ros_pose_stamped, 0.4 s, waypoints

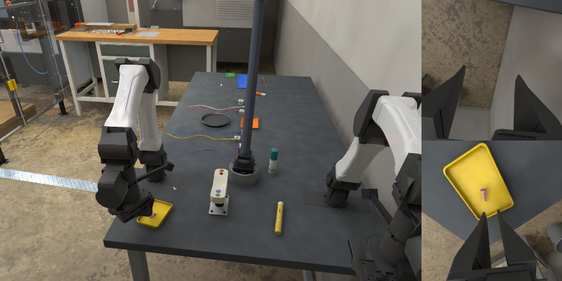R 269 -242 47, -4 4 -100, 44 90 2, 17. L 399 296 129, -1 -1 -100, -2 100 -1, 75. Camera 832 52 643, -84 -17 -51, -20 98 0
right_pose: {position: {x: 0.2691, y: -0.2421, z: 0.0468}, orientation: {x: -0.224, y: -0.974, z: -0.015, w: 0.025}}
right_gripper: {position: 0.0173}
left_pose: {position: {x: 0.3986, y: 0.2963, z: 0.1288}, orientation: {x: 0.012, y: -1.000, z: 0.005, w: 0.005}}
left_gripper: {position: 0.0750}

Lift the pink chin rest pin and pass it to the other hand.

right_pose: {position: {x: 0.2567, y: -0.2434, z: 0.0347}, orientation: {x: -0.250, y: -0.968, z: -0.020, w: 0.025}}
right_gripper: {position: 0.0146}
left_pose: {position: {x: 0.3986, y: 0.2962, z: 0.1288}, orientation: {x: 0.012, y: -1.000, z: 0.005, w: 0.005}}
